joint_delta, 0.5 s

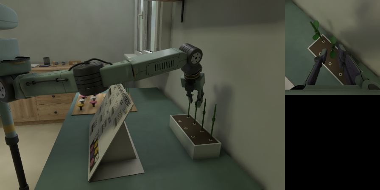R joints 38 100 -85 51 -71 74 -29, 969 -56 189, 37 34 -87, 67 -74 0, 31. Torso joints 611. Base. Camera 565 -778 465, 20 93 -31, 98 -21 2

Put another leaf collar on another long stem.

R542527518552514520522500 B500500500
